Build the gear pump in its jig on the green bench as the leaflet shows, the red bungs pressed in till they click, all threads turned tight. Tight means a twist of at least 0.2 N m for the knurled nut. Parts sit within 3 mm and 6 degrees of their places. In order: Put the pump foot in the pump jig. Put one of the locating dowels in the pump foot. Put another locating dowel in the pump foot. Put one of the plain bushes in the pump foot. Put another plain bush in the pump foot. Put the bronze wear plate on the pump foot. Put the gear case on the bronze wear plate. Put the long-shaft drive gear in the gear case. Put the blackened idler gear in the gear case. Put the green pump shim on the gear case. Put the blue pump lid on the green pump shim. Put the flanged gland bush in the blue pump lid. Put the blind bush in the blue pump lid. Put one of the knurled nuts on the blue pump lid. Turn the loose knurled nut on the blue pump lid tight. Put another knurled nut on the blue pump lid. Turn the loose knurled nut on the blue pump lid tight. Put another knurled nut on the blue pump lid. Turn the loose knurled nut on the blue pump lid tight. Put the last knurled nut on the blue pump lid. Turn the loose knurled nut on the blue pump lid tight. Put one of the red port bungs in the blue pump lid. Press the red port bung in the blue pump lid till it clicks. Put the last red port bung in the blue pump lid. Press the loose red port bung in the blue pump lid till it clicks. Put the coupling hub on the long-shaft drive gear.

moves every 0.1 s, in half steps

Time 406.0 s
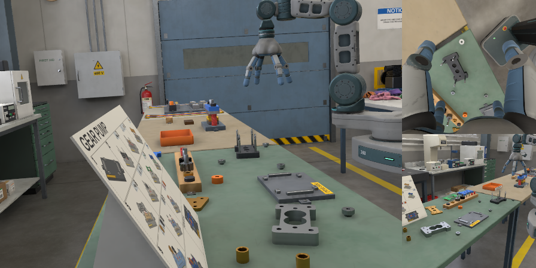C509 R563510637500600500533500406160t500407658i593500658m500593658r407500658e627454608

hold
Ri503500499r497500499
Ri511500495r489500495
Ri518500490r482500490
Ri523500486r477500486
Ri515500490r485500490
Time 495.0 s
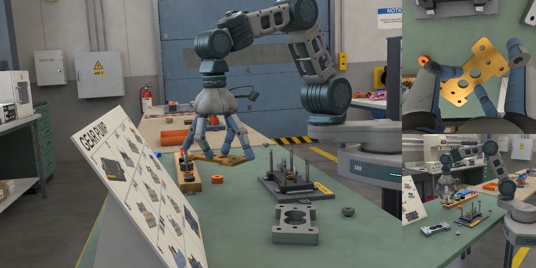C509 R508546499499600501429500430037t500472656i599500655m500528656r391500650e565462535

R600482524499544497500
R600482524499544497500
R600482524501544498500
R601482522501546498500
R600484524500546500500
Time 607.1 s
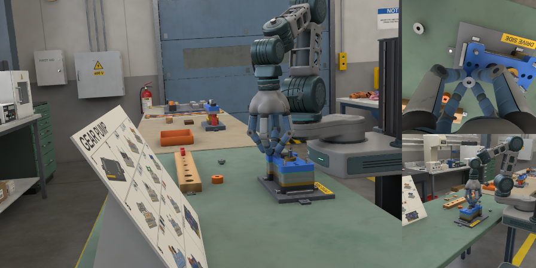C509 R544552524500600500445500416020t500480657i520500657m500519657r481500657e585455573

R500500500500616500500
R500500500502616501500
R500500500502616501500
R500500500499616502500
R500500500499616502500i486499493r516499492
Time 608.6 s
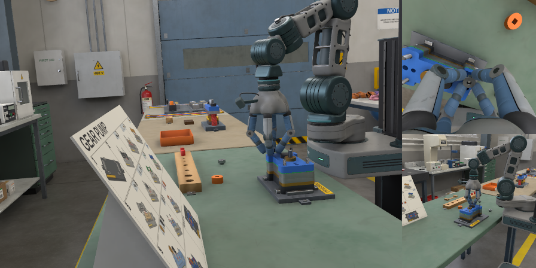C509 R544552524500600500530500595022t500480657i520500657m500521657r479500657e600455555

Rt500495500i505500500m500504500r495500500
Rt500494500i506500500m500505500r494500500
hold
hold
R500500500500492500500r499500500
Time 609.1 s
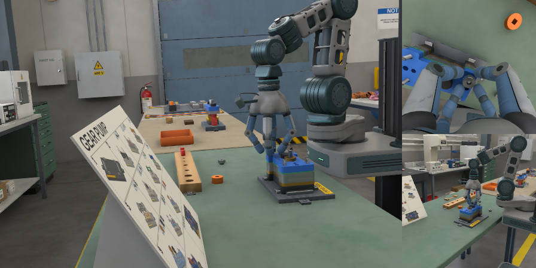C509 R544552524500600500530500596034t500473657i527500657m500526657r473500657e600455555

R500496500500450500500
R500492500500406500500
R501492503501384498500
R501496503501378498500
R500500500500378500500
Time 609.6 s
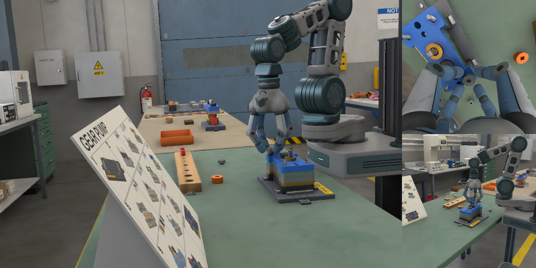C509 R544551524500600501463499593035t500473657i527500657m500527657r473500657e598456561

R500500500498378499500
R500500500499378497500
R500500500501380498500
R500500500500380500500
R500500500500378500500
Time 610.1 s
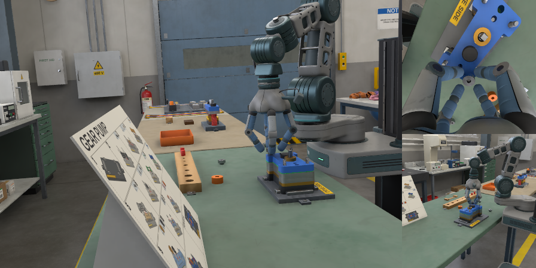C509 R544551524500600501400500508035t500473657i527500657m500527657r473500657e592456568

R499500502500378500500
R500500500501380498500
R500500500501380498500
R500500500499378497500
R500500500498378499500
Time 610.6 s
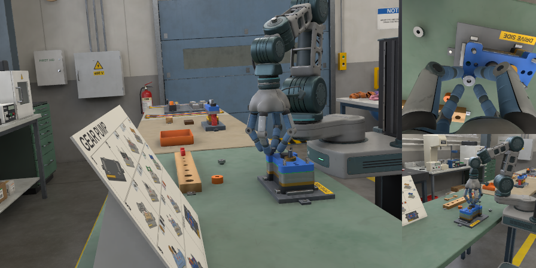C509 R544551524500600500459501409035t500473657i527500657m500527657r473500657e585455574

R500500500500380500500
R500500500500380500500
R500500500500378500500
R499500502500378500500
R500500500500380500500
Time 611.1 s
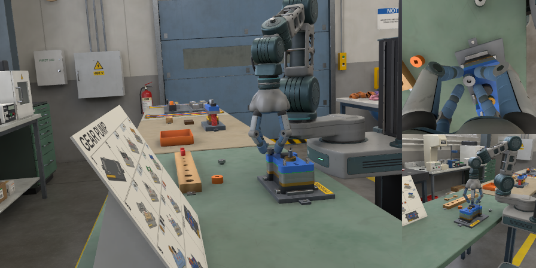C509 R544551524500600500564500423035t500473657i527500657m500527657r473500657e579455578

R500500500500380500500
R500500500501378498500
R500498500500378500500
R500500500500378500500
R500504500500378500500
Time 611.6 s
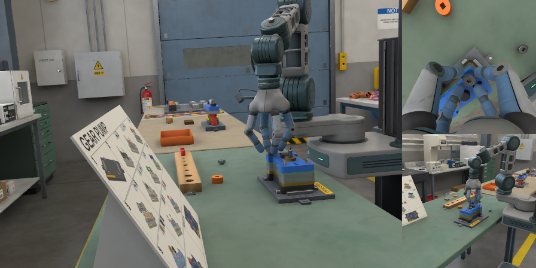C509 R544551524500600500597500524035t500473657i527500657m500527657r473500657e576454580

R500508500500388500500
R500508500500428500500
hold
hold
hold
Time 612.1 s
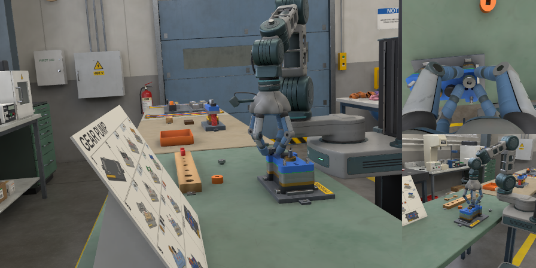C509 R544552524500600500571500570035t500473657i527500657m500527657r473500657e574454580

Rt500504500i496500500m500496500r505500500
hold
Ri496500500m500496500r505500500
Rt500504500i496500500m500496500r505500500
Ri496500500m500496500r505500500
Rt500504500i496500500m500495500r505500500
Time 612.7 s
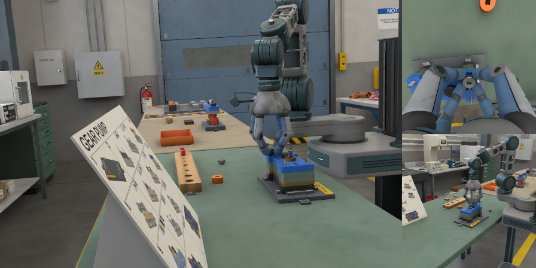C509 R544552524500600500571500570024t500479657i522500657m500522657r479500658e574454580

Rt500504500i495500500m500501500r500500499
Rt500501500i497500499m500496499r504500498
Rt500504497i491500495m500490495r511500495
Rt500505496i490500494m500487494r513500494
R500500500500526500500m500489495
R500498500500572500500t500505498
R500498500500608500500i490500496m500489495
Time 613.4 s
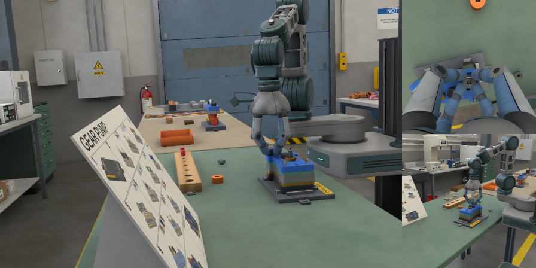C509 R544553524500600500580500559021t500480656i520500657m500520657r480500657e574454580

R500498500500620500500t500506498i488500495m500487494r514500494
R500498500499622502500t500508497i487500494m500486493r515500493
R500498500499622502500i486500493
R500498500500622500500m500485493
R500500500500622500500t500508496r515500492
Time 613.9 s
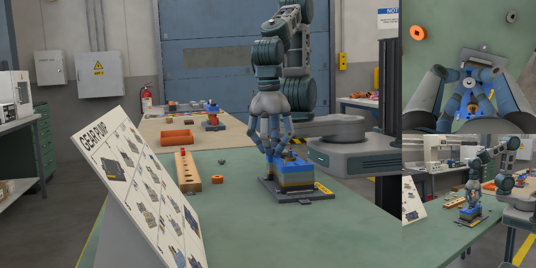C509 R544553524500600500584500446020t500480657i520500657m500520657r481500657e577454579

R500500500500622500500e521502487
R500498500500622500500
R500498500500622500500
R500498500500620500500
R500498500500620500500
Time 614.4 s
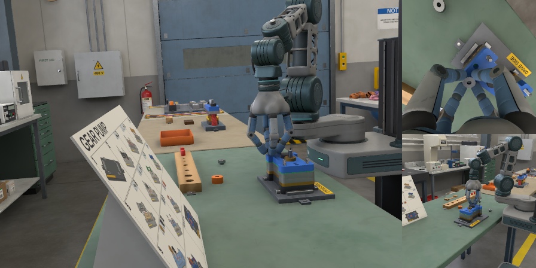C509 R544553524500600500489500401020t500480656i520500657m500520657r481500657e583455575

R500498500500622500500
R500498500500622500500
R500498500500622500500
R500498500500622500500
R500498500502622501500
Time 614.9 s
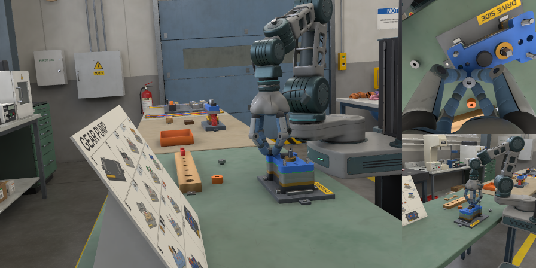C509 R544553524500600500406500466020t500480656i520500657m500520657r481500657e589455570

R498498499502622501500
R498498499500622500500
R500498500499620502500
R500498500499620502500
R500498500500622500500
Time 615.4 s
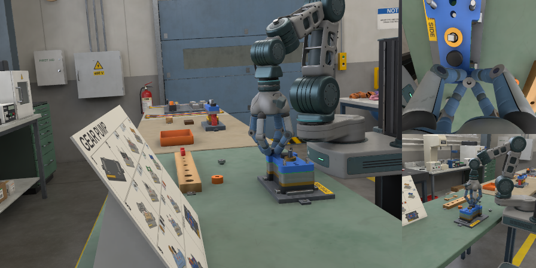C509 R544553524500600500428500569020t500480656i520500657m500519657r481500657e595455563

R498498499500622500500
R498498499502622501500
R500498500501620503500
R500498500499594502500t500504499i493500497m500492497r508500497
R500498500500548500500t500499500i499500500m500499500r499500500
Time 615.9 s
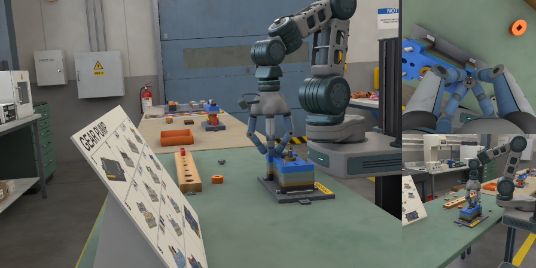C509 R544553524500600500524500597020t500480656i520500657m500520657r481500657e600455556

Rt500498500i502500500m500502500r498500500
Rt500496500i504500500m500504500r496500500
R500500500t500496499i504500499m500504499r496500499
Rt500497500
Rt500498500i503500500m500503500r497500500
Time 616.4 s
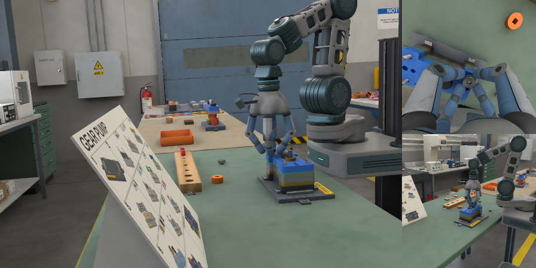C509 R544553524500600500530500596030t500476656i524500657m500524657r476500657e600455555

Rt500498501
R500498500500474500500i502500501m500502500r498500500
R500492500500426500500
R499490502500392500500r499500500
R499494502500380500500
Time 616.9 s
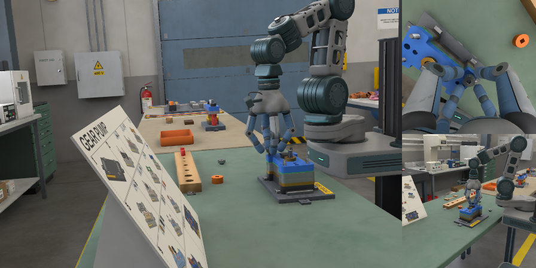C509 R544551524500600501484499599034t500474657i526500657m500527657r473500657e599455559

R500500500500378500500
R500500500499378497500
R502500501499378497500
R500500500500378500500
R500500500500380500500
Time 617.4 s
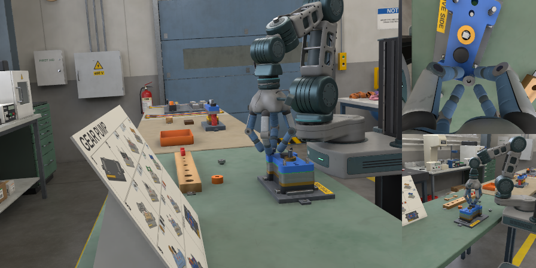C509 R544551524500600500404500529034t500474657i527500657m500527657r473500657e594456566

R500500500501380498500
R500500500501378498500
R500500500498378499500
R500500500498380499500
R499500502500380500500
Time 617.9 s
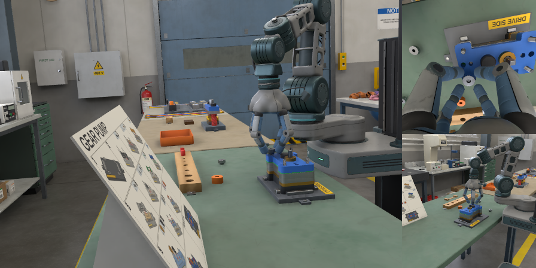C509 R544551524500600500432500427034t500474657i527500657m500527657r473500657e587455573

R500500500500378500500
R500500500501378498500
R500500500501380498500
R500500500500380500500
R500500500500378500500
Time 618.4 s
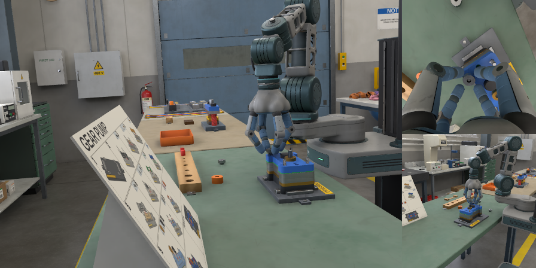C509 R544551524500600500535500406034t500474657i527500657m500527657r473500657e581455577

R499498502500378500500
R500498500500378500500
R502500501500380500500
R500500500500380500500
R500500500500378500500
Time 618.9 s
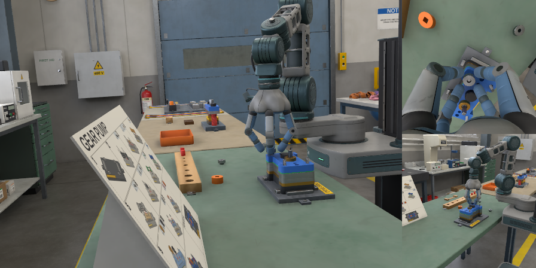C509 R544551524500600500600500490034t500474657i527500657m500527657r473500657e576454580

R500502500501378498500
R500506500501378498500
R500508500500406500500
R500504500498452499500
hold
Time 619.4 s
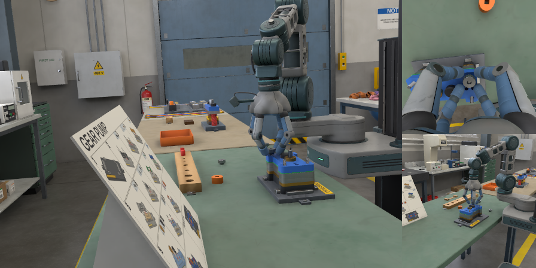C509 R544552524500600501572500569034t500474657i527500657m500527657r473500657e574454580

hold
hold
Rt500504500i495500500m500496500r504500500
hold
Rt500504500i495500500m500496500r505500500
Rt500504500i495500500m500495500r505500500
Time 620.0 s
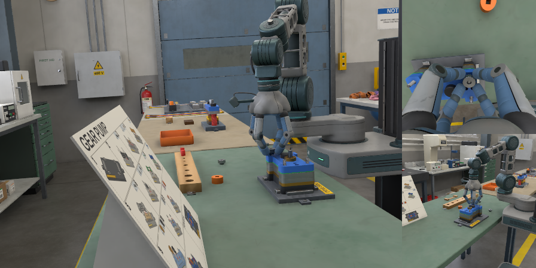C509 R544552524500600500571500571027t500477657i522500658m500523657r477500657e574454580

Rt500504500i495500500r505500500
Rt500504500i499500500m500495500r505500500
Rt500501499i496500498m500497499r503500499
Rt500505497i490500495m500492496r508500496
R500502500t500506496i487500494m500489494r511500494
Ri488500495m500490495r510500495
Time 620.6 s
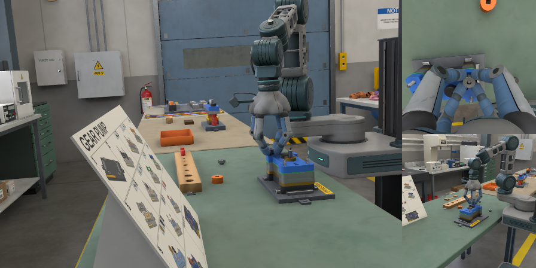C509 R544553524500600500571499571021t500480656i520500657m500520657r480500657e574454580

R500500500499526502500i489500495
R500500500499574502500
R500500500500608500500t500506498i488500494m500490495r510500495
R500500500500620500500t500507497i487500493m500488494r512500494
R500500500500622500500t500508497i485500493m500487494r513500493
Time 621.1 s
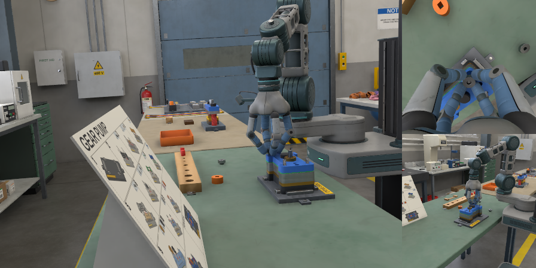C509 R544553524500600500599500511020t500480656i520500657m500520657r480500657e575454580

R500500500500622500500m500486493r514500492
R500500500500622500500i485500493r514500493
R500500500500622500500t500508496
R500500500500622500500
R500498500500622500500e523502484
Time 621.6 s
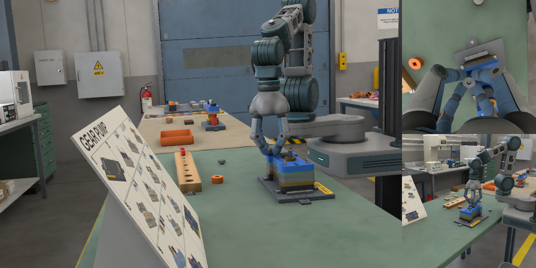C509 R544553524500600500543500410020t500481656i519500657m500520657r481500657e579454578

R500498500502622501500
R500500500502622501500
R500498500500622500500
R500498500500622500500
R500500500500622500500
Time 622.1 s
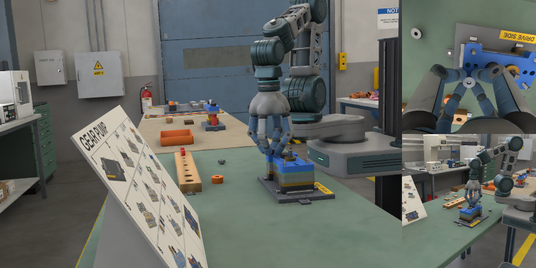C509 R544553524500600500438501422020t500481656i519500657m500520657r480500657e585455573

R500498500499620502500
R500498500499620502500
R500498500500622500500
R498498499500622500500
R500498500500622500500
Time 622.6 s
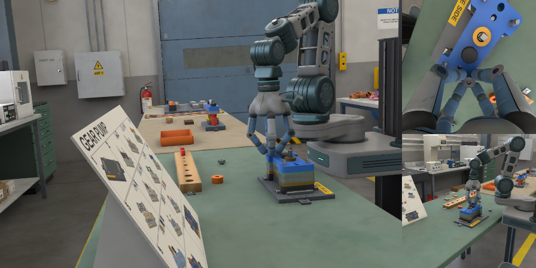C509 R544553524500600500402500521020t500480656i519500657m500520657r480500657e591455568

R500498500502622501500
R500498500502622501500
R500498500499622502500
R500498500499620502500
R500498500500620500500
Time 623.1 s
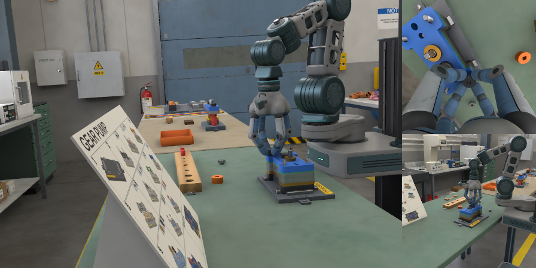C509 R544553524500600500476500597020t500481656i519500657m500520657r480500657e597455560

R500498500500622500500
R500498500502596501500t500504499i492500497m500493497r507500497
R500498500502548501500t500499500i501500500m500499500r501500500
Rt500498500i502500500m500502500r498500500
Rt500496500i504500500m500504500r496500500
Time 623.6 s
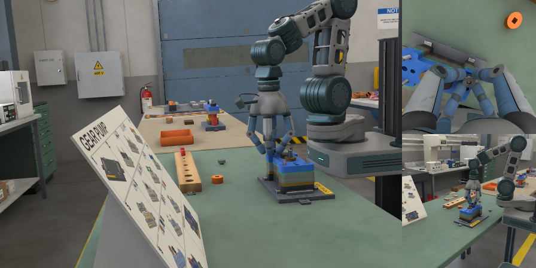C509 R544553524500600501530499595023t500479657i521500658m500521657r479500657e600455555

Rt500496499i504500499m500504499r496500499
hold
Rt500498500i503500500m500503500r497500500
Rt500498501i503500500
R500498500500474500500m500502501r498500501
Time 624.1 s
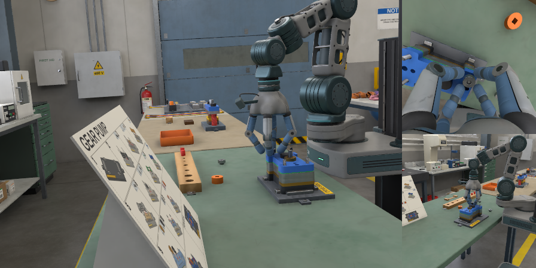C509 R544553524500600501528499596032t500474657i526500657m500526657r474500657e600455555

R500492500500426500500
R499490502498390499500
R499494502498380499500
R500500500501380498500
R500500500501378498500
